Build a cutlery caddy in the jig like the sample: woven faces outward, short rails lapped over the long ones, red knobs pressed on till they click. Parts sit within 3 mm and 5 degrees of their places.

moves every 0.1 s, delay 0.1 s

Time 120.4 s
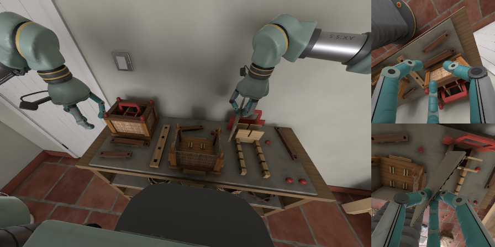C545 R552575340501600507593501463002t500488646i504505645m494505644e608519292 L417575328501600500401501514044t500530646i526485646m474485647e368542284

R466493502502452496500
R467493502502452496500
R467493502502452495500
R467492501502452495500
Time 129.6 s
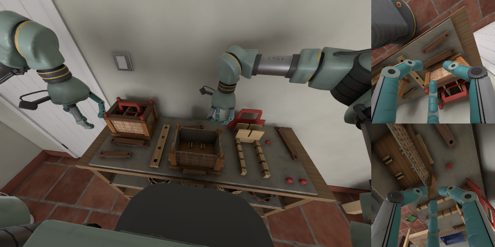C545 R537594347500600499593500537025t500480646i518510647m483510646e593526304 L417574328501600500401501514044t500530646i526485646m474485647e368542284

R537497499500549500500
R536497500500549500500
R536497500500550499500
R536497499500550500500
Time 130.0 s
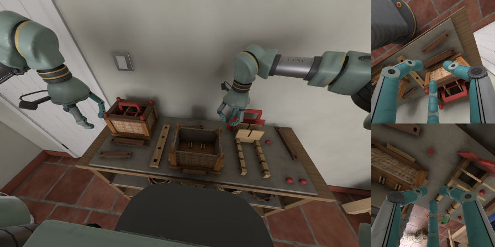C545 R550593347500600500598500480025t500480646i518510647m483510646e602528300 L417574328501600500401501514044t500530646i526485646m474485647e368542284

R536497499500550500500
R537497499500549500500
R537498500500549500500
R537499500500549499500
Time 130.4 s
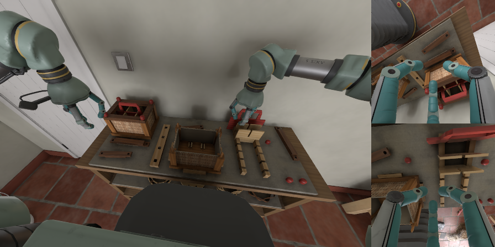C545 R562592347500600499570500429025t500480646i518510647m483510646e610530295 L417574328501600500401501514044t500530646i526485646m474485647e368542284

R536504500500549499500
R535512499500548499500
R531525499500543500500
R526537499500535500500
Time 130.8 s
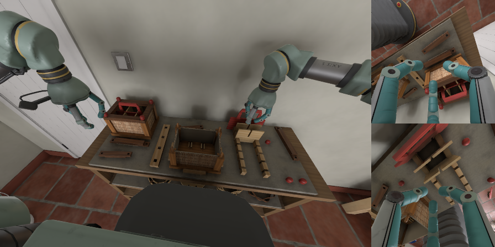C545 R574594348500600500520500402025t500480646i518510647m483510646e616532291 L417574328501600500401501514044t500530646i526485646m474485647e368542284

R516545499501522500500
R508547499
R502538499
R500526499
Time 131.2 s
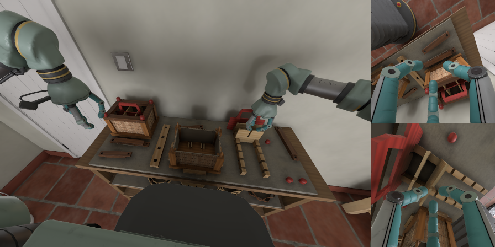C545 R580608348500600500488500401025t500480646i518510647m483510646e619542289 L417574328501600500401501514044t500530646i526485646m474485647e368542284

R500513498500500500500
hold
hold
hold
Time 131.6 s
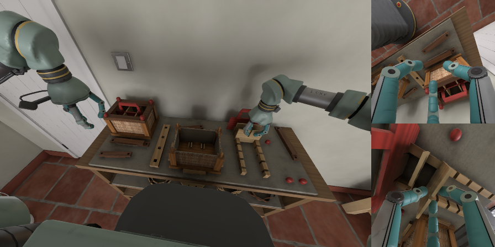C545 R580615348500600500487500401025t500480646i518510647m483510646e620546289 L417574328501600500401501514044t500530646i526485646m474485647e368542284

Rt500504500i496498500m503498500
Rm504498500
Rt500505500i496497500
R500498499t500505500i496497500m504498500
Rt500504500i496497500m504498500
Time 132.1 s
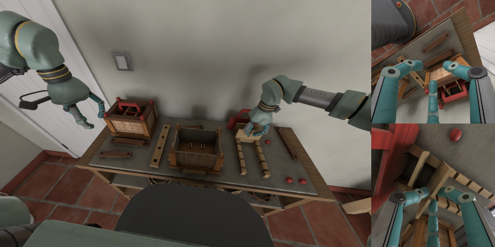C545 R580615348500600500487500401017t500483646i514508647m485508647e620546289 L417574328501600500401501514044t500530646i526485646m474485647e368542284

Rt500504500i495498500m504498500
Rt500505500i495498500m504497500
Rt500499500i499500500m504497500
Rt500499500m505497500
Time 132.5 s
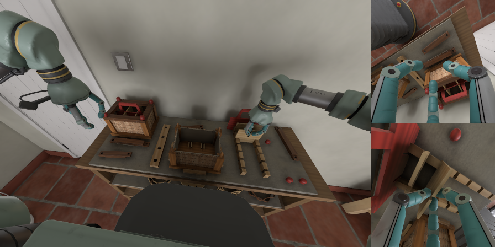C545 R580615348500600500487500401009t500487647i510507647m489507647e620546289 L417574328501600500401501514044t500530646i526485646m474485647e368542284

Rt500507497i492494496m507496496
Rt500521489i478486484m520488485
Rt500530481i468481472m529482473
Rm527482474
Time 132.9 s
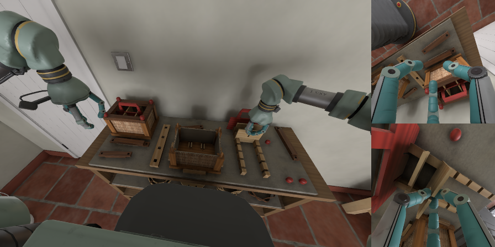C545 R580615348500600500487500401002t500489647i506505646m494505646e620546289 L417574328501600500401501514044t500530646i526485646m474485647e368542284

Rt500528481i472481473
Ri470481471m529482472
hold
Rt500528481i469480470m530481471
Rt500528480i469480469m530481470
R500498499t500529479i468480467m531480468
R500492499
R500482499
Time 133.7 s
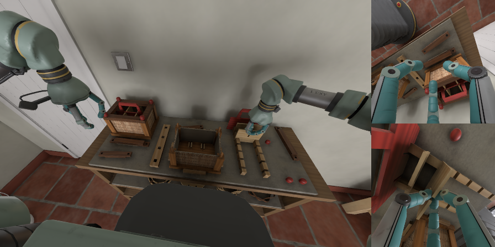C545 R580615348500600500487500401000t500491646i505505645m495505645e620546289 L417574328501600500401501514044t500530646i526485646m474485647e368542284

R500465499
R499451498500499500500
R492440495500495500500
R482437492500489500500i468479467
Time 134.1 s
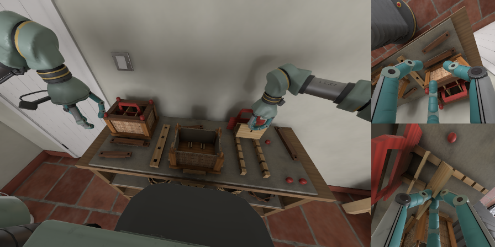C545 R580603348500600500488500401000t500491646i505505645m495505645e619541289 L417574328501600500401501514044t500530646i526485646m474485647e368542284

R467441487500481500500
R453449483500473500500
R441460479500466500500
R433469476500461500500
